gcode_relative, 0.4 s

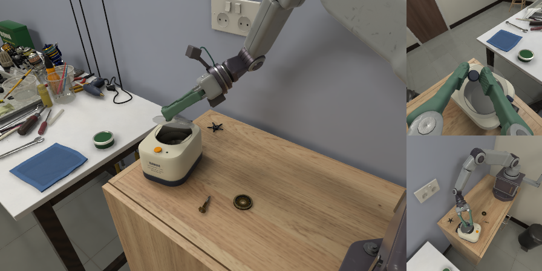R 533 -40 155, 47 77 -44, 66 -64 -40, 19. Camera 115 339 511, 51 -61 -61, -78 -63 -3

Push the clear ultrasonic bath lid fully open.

G91 G1 X2.3 Y-15.4 Z10.7 A15.3 B-0.2 C-2.4 S17.4
